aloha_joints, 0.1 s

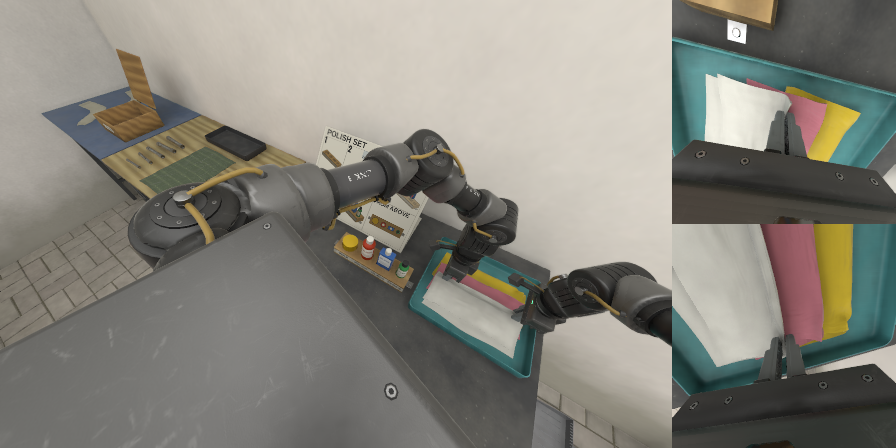R joints 82 3 -122 57 -52 5 43, 635 -106 39, 13 4 -99, 95 28 14, 8. L joints 83 2 -121 63 -59 7 81, 579 94 39, 0 0 -100, 96 29 0, 2. Torso joints 838. Base. Camera 97 60 708, 39 49 -78, 79 -62 0
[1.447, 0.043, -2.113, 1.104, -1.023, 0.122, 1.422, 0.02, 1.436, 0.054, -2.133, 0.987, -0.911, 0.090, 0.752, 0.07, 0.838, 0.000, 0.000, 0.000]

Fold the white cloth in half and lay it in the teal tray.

[1.448, 0.043, -2.113, 1.107, -1.022, 0.122, 1.419, 0.01, 1.437, 0.056, -2.132, 0.992, -0.910, 0.086, 0.755, 0.05, 0.838, 0.000, 0.000, 0.000]
